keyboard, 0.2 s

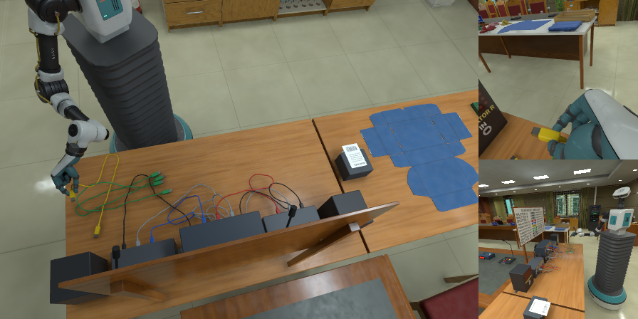R -517 1066 384, 25 72 -65, -94 1 -35, 2, tips 14 36 124, 16 60 125, 7 45 63, -10 43 56, -22 42 51. Base. Camera 1231, 7 89 45, 100 -8 0

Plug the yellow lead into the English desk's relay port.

> d16 r33 w30 k1 q6 l2 x2
